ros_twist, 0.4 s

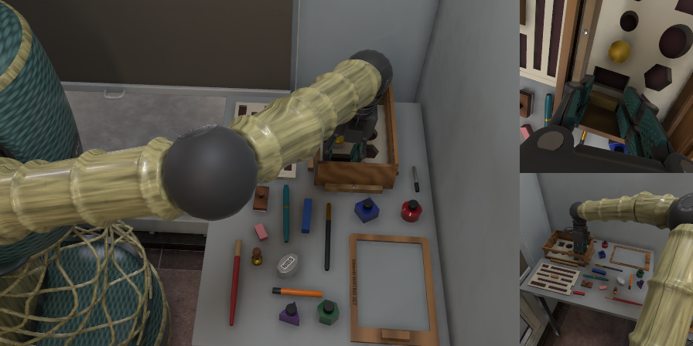R 738 31 58, -12 0 -99, 99 -6 -12, 47. Camera 592 -820 1074, -2 62 -78, 100 1 -1

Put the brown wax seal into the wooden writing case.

twist: {linear: {x: -0.030, y: -0.036, z: 0.157}, angular: {x: 0.00, y: -0.02, z: 0.02}}
gripper: {position: 0.047}
